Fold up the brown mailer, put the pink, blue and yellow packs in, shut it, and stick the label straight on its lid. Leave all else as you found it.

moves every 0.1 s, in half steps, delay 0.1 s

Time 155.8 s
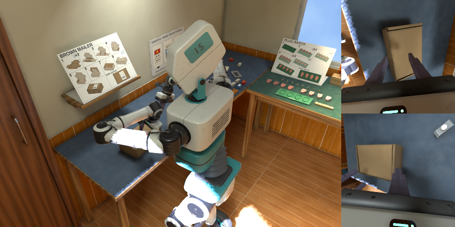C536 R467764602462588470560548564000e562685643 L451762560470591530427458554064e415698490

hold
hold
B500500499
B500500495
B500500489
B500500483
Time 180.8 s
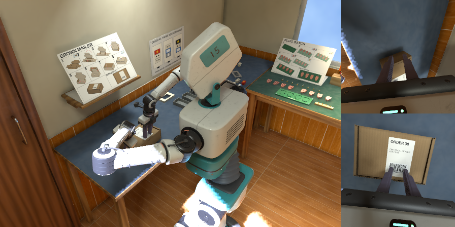C536 R452773573486598510560500580033e519676604 L422758533473584547426451546029e431682430

hold
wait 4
L497502503
hold
hold
hold
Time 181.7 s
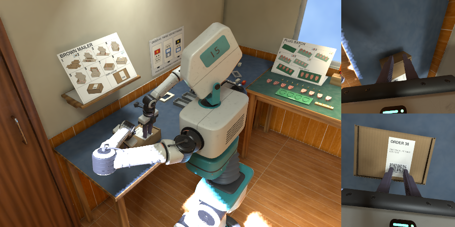C536 R452773573486598510560500580033e519676604 L421758533473584546426451546029e431682430

hold
R500514500
R502496501
R503474503
R508448514
R523440527499500502500
R541452546495500504500
R557468564493500504504e585478560
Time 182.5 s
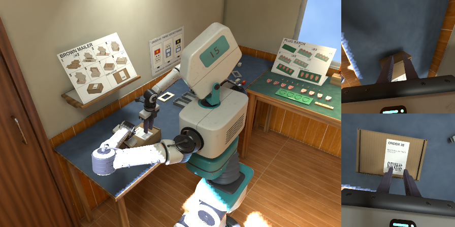C536 R455764576485598510560501580033e524671607 L421758533473584546426451546029e431682430

R570476577491500505500e605486564
R575478582490500507506e620500564
R577482581490500507500e626510556
R571484576489500505500e620518543
R555486558491500505500e594518526
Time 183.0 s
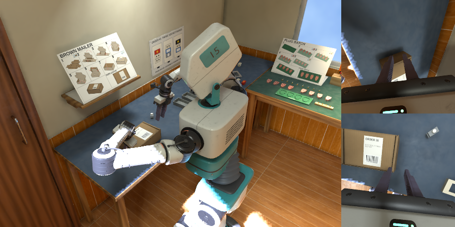C536 R476756599478597500559513580039e561670626 L421758534473584547426451546029e431682430

R539490540494500502500
R519496521
R504500507
L500500500
hold
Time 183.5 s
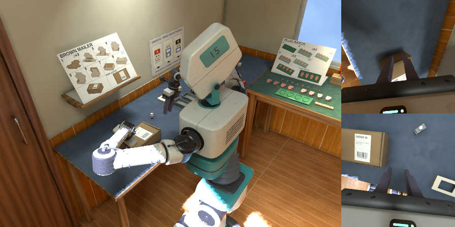C536 R483754606476597496558518579039e570672628 L421758534473584546426451546029e431682430

hold
hold
hold
L502500499
hold
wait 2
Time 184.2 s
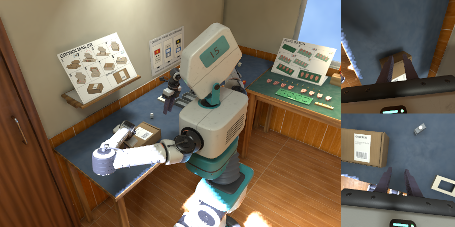C536 R483754606476597497559517579039e570672628 L421758534473584546426451546029e431682430

hold
hold
hold
hold
hold
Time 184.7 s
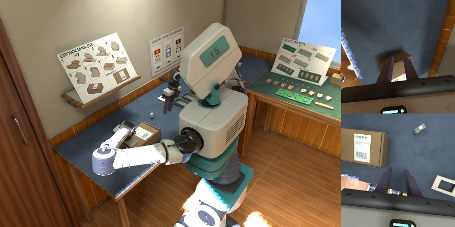C536 R483754606476597497559517579039e570672628 L421758534473584546426451546029e431682430

hold
hold
hold
hold
hold
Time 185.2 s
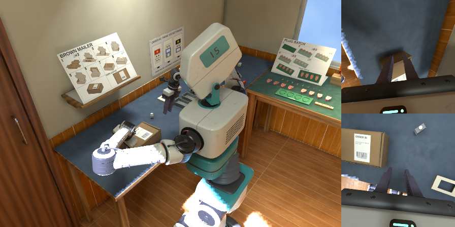C536 R483754606476597497559517579039e570672628 L421758534473584546426451546029e431682430

done
